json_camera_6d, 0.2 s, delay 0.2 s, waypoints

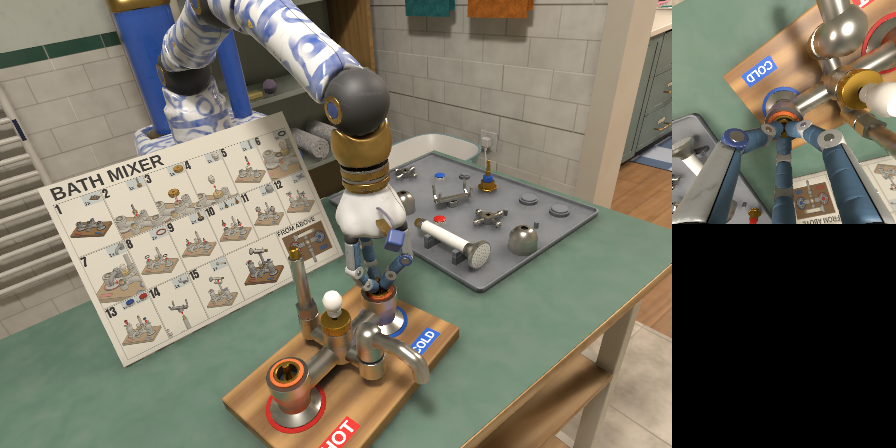R 59 78 612, 14 86 49, -95 -1 30, 3, tips 0 -10 147, 9 5 147, -7 4 147. Base. Camera 498, -13 -84 -52
{"arm": {"position": [0.059, 0.078, 0.612], "rotation": [-0.262, 0.508, -0.820, -0.955, -0.014, 0.297], "gripper": 0.003, "thumb": [0.000, -0.010, 0.147], "index": [0.009, 0.005, 0.147], "middle": [-0.007, 0.004, 0.147]}, "base": [0.000, 0.000, 0.000]}

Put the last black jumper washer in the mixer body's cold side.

{"arm": {"position": [0.060, 0.081, 0.614], "rotation": [-0.262, 0.507, -0.821, -0.955, -0.012, 0.298], "gripper": 0.000, "thumb": [0.000, -0.002, 0.143], "index": [-0.001, -0.003, 0.141], "middle": [0.000, 0.000, 0.142]}, "base": [0.000, 0.000, 0.000]}
